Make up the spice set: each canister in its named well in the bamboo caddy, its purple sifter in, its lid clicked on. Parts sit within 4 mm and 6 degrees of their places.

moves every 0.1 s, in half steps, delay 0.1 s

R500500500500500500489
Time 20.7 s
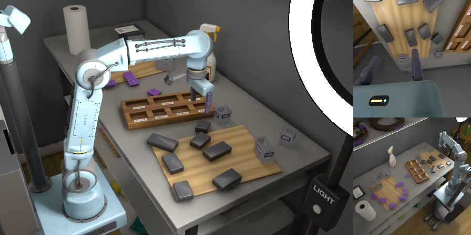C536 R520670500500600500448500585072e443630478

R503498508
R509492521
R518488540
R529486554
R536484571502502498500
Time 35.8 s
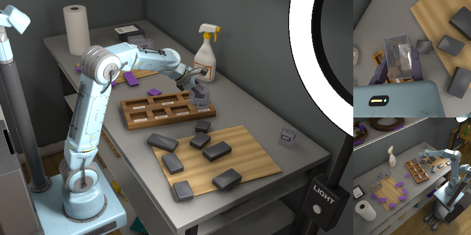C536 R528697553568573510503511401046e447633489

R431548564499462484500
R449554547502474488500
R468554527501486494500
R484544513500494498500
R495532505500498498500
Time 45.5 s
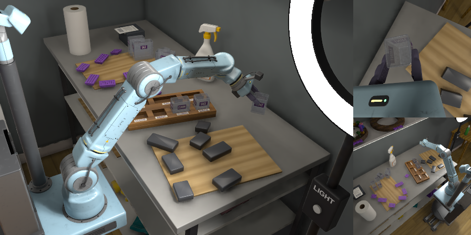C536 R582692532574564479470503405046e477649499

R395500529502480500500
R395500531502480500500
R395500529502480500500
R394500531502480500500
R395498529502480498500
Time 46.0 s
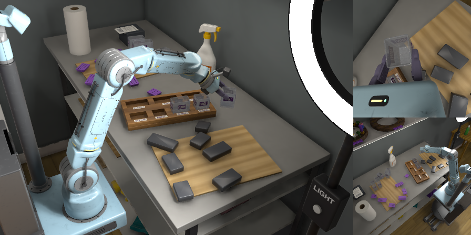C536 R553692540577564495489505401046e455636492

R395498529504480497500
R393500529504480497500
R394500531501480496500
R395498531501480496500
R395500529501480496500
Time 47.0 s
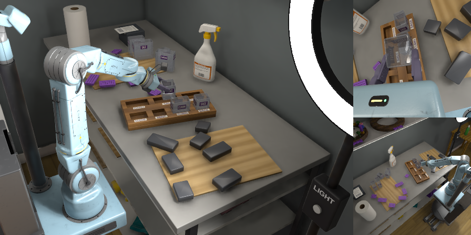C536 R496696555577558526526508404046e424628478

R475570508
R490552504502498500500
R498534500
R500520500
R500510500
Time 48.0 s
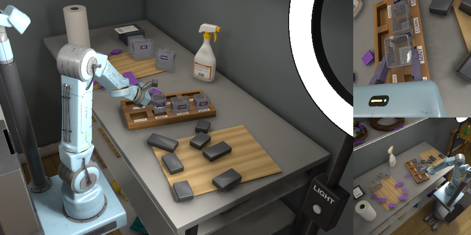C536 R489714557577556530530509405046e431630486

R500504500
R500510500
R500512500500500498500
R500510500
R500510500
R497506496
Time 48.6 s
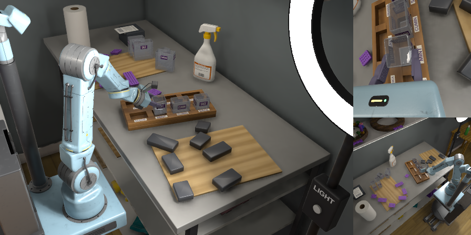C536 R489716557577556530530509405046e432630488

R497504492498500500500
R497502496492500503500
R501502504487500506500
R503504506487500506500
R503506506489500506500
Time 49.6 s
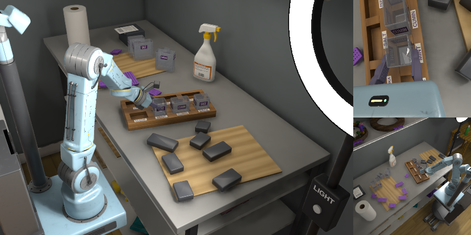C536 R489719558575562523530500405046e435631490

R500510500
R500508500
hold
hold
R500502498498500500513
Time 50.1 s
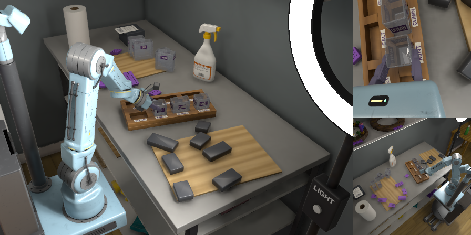C536 R489721558575562523530500405046e436631492

R500500498
R501498494
R503494493
R503482493
R502468498
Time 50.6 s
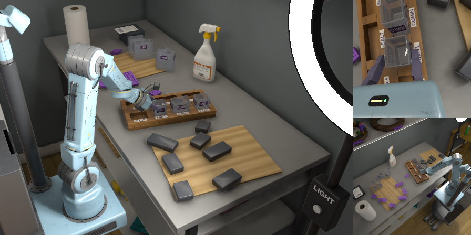C536 R489720557575562523530499405059e435631491

R500460500
R500460500
R500474500
hold
hold
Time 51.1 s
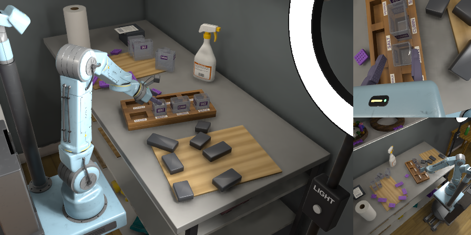C536 R489711557575562523530499405059e430629485

hold
hold
R500492500e502492500
R500478500e502478500
R500464500e500464500
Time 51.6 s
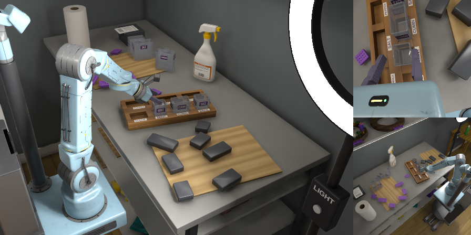C536 R489710557575562523530499405059e430629485

R500454500e497458496
R500448500e495458493
R500452500e495460495
R500460502e498460500
R500464500e502460502
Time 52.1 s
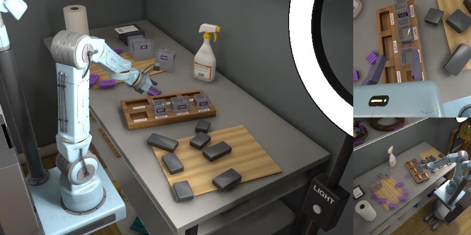C536 R490697557575562523530499405059e429618484

R500462500e502460500
R500462500e500460500
R498462500e500460500
R500464500e502460502
R502470500e507460505
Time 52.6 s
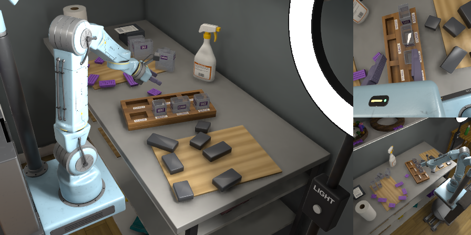C536 R489687557575562523530499405059e429607484

R500486502e507474505
hold
hold
hold
hold
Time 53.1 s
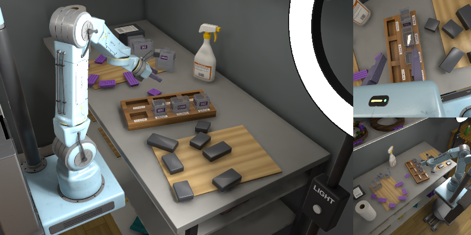C536 R490684557575562523530499405059e431602485

hold
B500505500
B500517500
R498500502 B500531500
R497500505500500500500 B500544500
B500552500
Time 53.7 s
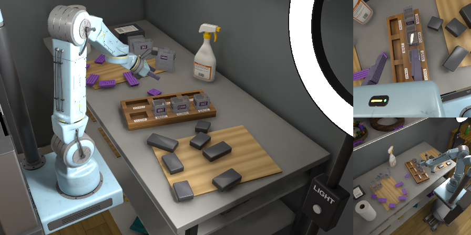C536 R486684563575562523530499405059e427602491

B500555500
B500554500
B500548500
B500536500
hold
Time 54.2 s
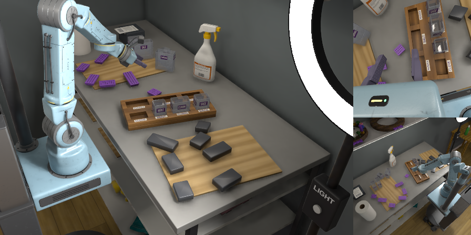C536 R471684588575562523530499405059e412602515

hold
B500498505
B500499515
B500500527
B500500537
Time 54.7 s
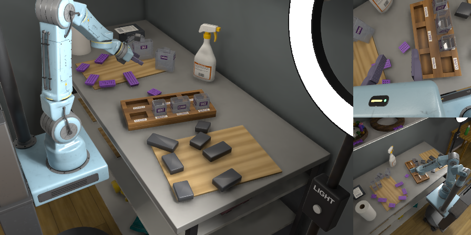C536 R467684592574562524532499405059e410602519

B500500547
B500500556
B500500564
B500500569
B500500574
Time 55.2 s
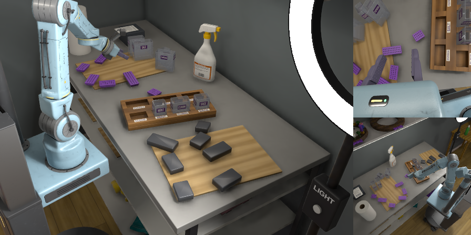C536 R448684605568562538549499413059e405602523

B500500576
B500500578
B500500577
B500500575
B500500570
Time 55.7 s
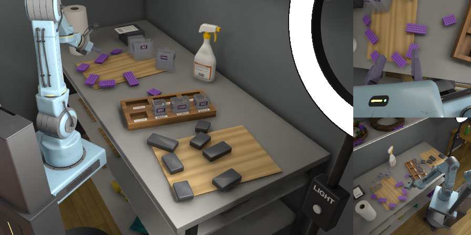C536 R415684618555562556572499431059e397602526

B500500565
B500500558
B500500549
B500500540
B500500530
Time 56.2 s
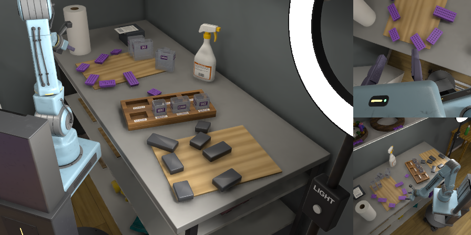C536 R386684621540562567586499450059e390602528

B500500519
hold
hold
hold
hold
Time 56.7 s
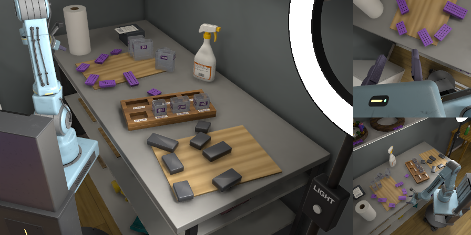C536 R378684620536562570589499455059e388602528

hold
R508496513500500500497
R519492527
R531490544500502500500
R541486556502506498500
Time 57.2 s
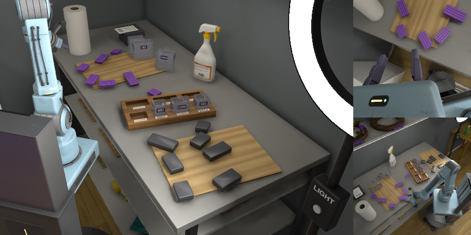C536 R381683624536562570589499455056e389602529

R551484569501510496500
R559484578503514495500
R562486583505518495500
R562488585505522493500
R562490583505522491500
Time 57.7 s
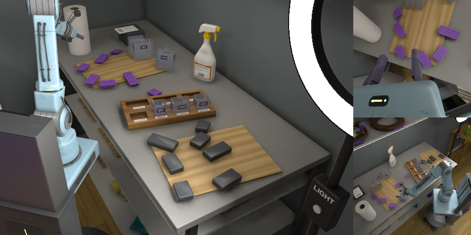C536 R396679645547559566582497444056e392606543

R562492583507522491500
R562496583509522493500
R562498583509522493500
R562498583507522491500
R562500583507520491500
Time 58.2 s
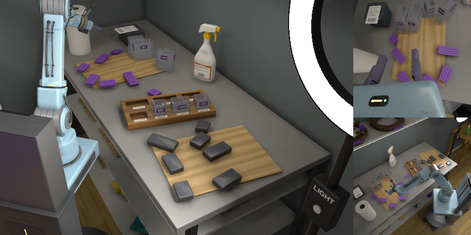C536 R413677668564552557568496427056e395615565

R562504583509520491500
R562508583509520491500e509570582
R557512582509520491500e507580582
R559520578511520490500e503590581
R552528573510518488500e500598577
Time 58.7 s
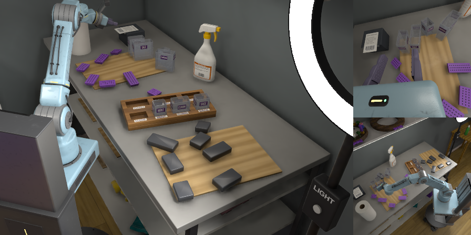C536 R430679690578542546552496415056e396633587

R547532566508516489500
R541542556507514491500
R536554549507512493500
R529560542505508495500
R520562527503506495500
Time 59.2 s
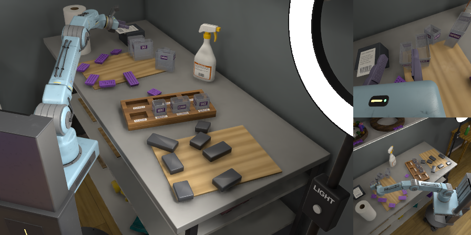C536 R441691707587533537539499408056e396662606

R512558514
R505544507502502498500
R503530506
R499516504
R498508502
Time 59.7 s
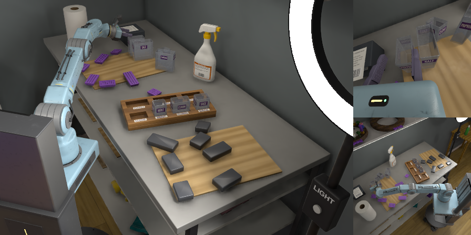C536 R444703710589531535537499407056e397680611

hold
hold
hold
R504510499
R506522501
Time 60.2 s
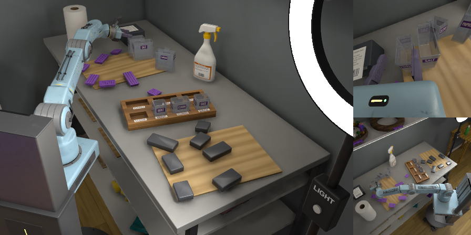C536 R444704710589531535537500407056e397681611

R504532501
R500536502
R500526502
R500512502500500500487
hold
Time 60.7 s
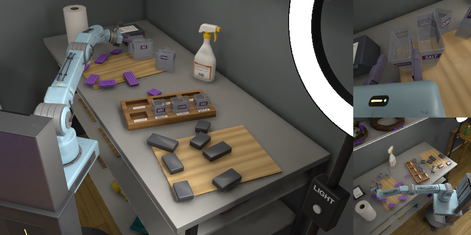C536 R445711711589531535537499407056e397685612

R498502502
hold
hold
R498502500500498502496
hold
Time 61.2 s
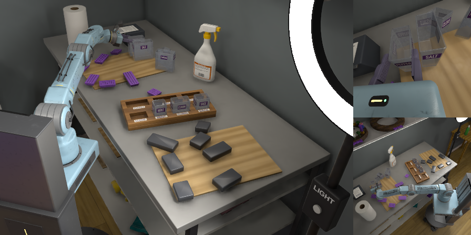C536 R444711711589530535537499407046e397686612

hold
hold
hold
Re492504503
hold
R498502502500500500500e488506502
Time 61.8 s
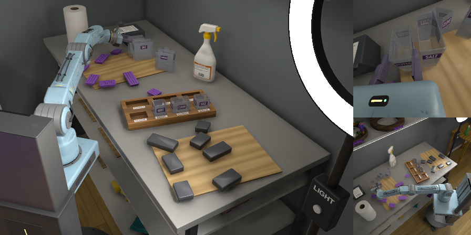C536 R444711711588531535537499407046e396685612

Re482504501
hold
Re486504500
hold
Re486506500
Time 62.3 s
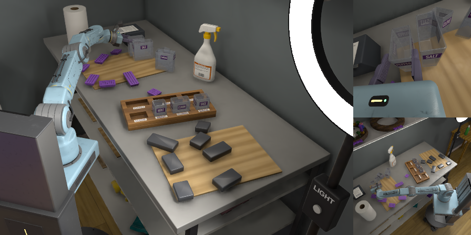C536 R444711711589530535537500407046e393686612

hold
R498502500e486506500
Re484508502
R498504500
Re490508502
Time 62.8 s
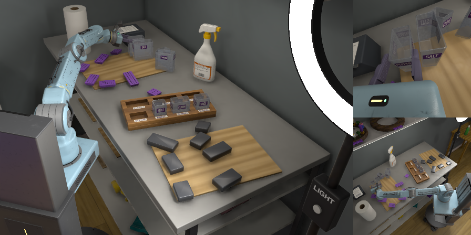C536 R444711711589530535537500407046e389688613

hold
Re490510502
R498502500
R489490498e479492495
R478476491
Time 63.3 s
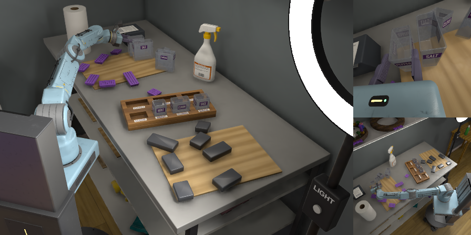C536 R444711711589530535537500407046e387690613

R457462484
R441460475500500500500
R425460461
R423462445
R443468434
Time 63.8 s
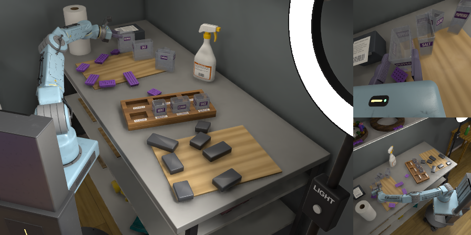C536 R429701704588531536538500407046e370677608

R467474422
R498482413e433440446
R524484405
R546488404502502500500
R558492408
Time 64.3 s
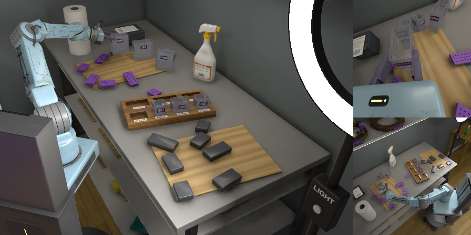C536 R427696680588531536537500407046e350658593

R565496411502504498500
R569496414
R570496418502502500500
R572496418502502500500
R574498419502504500500
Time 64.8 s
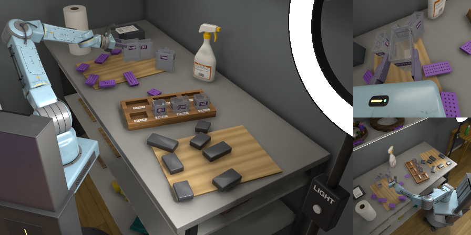C536 R446694656589530535536502407046e344653587

R575500421
R579500421502502500500
R577500425504502499500
R579500425e525560543
R579502425502502498500e539548542
